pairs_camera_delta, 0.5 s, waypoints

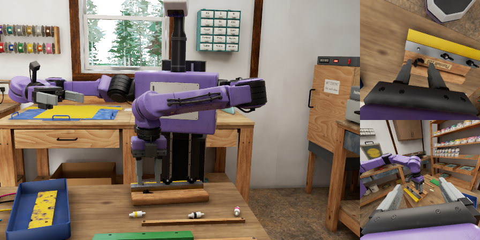R -344 -64 981, 88 18 -44, -47 12 -88, 94. L -91 169 926, -3 98 20, 97 -3 26, 42. Camera 413, 2 -98 -20

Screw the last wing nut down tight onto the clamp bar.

R: position x=+0 y=+0 z=+0 | L: position x=-2 y=+36 z=+7 rotation rx=+0.0 ry=+0.5 rz=+0.1 grip=-3
